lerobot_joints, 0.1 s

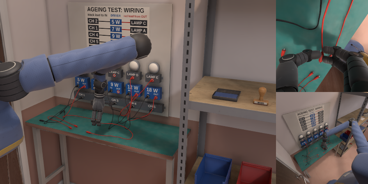R joints 106 42 -124 113 -60 6 -41, 687 -226 51, -3 9 -100, -94 -33 0, 2, tips 0 -13 158, 15 10 160, -15 11 160. Torso joints 687. Base. Camera -706 -1167 817, 86 41 -32, 43 -90 0
{"j1.pos": 106.2, "j2.pos": 42.1, "j3.pos": -124.0, "j4.pos": 112.9, "j5.pos": -60.3, "j6.pos": 5.6, "j7.pos": -41.4, "grip.pos": 1, "thumb_x.pos": 0.0, "thumb_y.pos": -13.3, "thumb_z.pos": 158.3, "index_x.pos": 15.2, "index_y.pos": 10.1, "index_z.pos": 159.6, "middle_x.pos": -15.2, "middle_y.pos": 11.3, "middle_z.pos": 160.0, "t1.pos": 686.7, "forward.pos": 0.0, "left.pos": 0.0, "turn_left.pos": 0.0}

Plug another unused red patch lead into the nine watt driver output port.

{"j1.pos": 108.6, "j2.pos": 43.4, "j3.pos": -121.4, "j4.pos": 114.0, "j5.pos": -63.4, "j6.pos": 7.9, "j7.pos": -31.5, "grip.pos": 0, "thumb_x.pos": 0.0, "thumb_y.pos": -6.3, "thumb_z.pos": 154.2, "index_x.pos": 15.2, "index_y.pos": 4.2, "index_z.pos": 156.5, "middle_x.pos": -15.2, "middle_y.pos": 3.7, "middle_z.pos": 156.1, "t1.pos": 686.9, "forward.pos": 0.1, "left.pos": 0.0, "turn_left.pos": 0.0}
